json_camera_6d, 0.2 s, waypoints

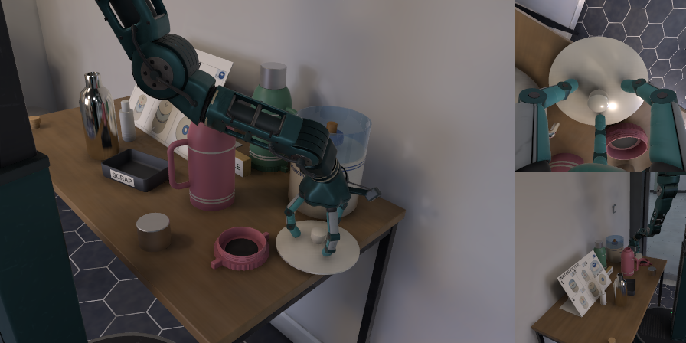R 126 132 877, -4 87 48, -72 31 -62, 74, tips 0 -47 153, 39 22 152, -39 22 152. Base. Camera 571, 4 -87 -48
{"arm": {"position": [0.126, 0.132, 0.877], "rotation": [0.689, 0.374, -0.621, -0.724, 0.308, -0.617], "gripper": 0.074, "thumb": [0.000, -0.047, 0.153], "index": [0.039, 0.022, 0.152], "middle": [-0.039, 0.022, 0.152]}, "base": [0.000, 0.000, 0.000]}

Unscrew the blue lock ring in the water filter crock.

{"arm": {"position": [0.126, 0.131, 0.877], "rotation": [0.694, 0.363, -0.621, -0.719, 0.310, -0.622], "gripper": 0.078, "thumb": [0.000, -0.048, 0.153], "index": [0.041, 0.023, 0.152], "middle": [-0.041, 0.023, 0.152]}, "base": [0.000, 0.000, 0.001]}
